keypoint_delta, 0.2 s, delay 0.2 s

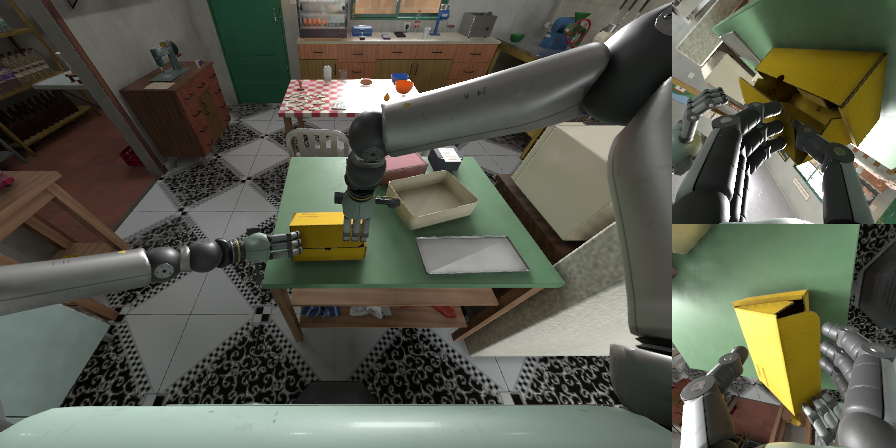R 52 469 424, -2 96 28, -4 28 -96, 85, tips 0 -52 145, 23 51 147, 0 50 147, -23 51 147. L -119 529 394, 82 36 45, -57 58 58, 4, tips 0 13 146, 23 -12 146, 0 -8 145, -23 -3 144. Base. Head 0 49. Camera 661, 0 75 66, 100 0 0

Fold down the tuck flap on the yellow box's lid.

R463519505492505497512501486t500499500i500500500m500500500r500500500 L501517497498475519494486520t500486493i500510497m500503499r500501500 B500500500 E500500
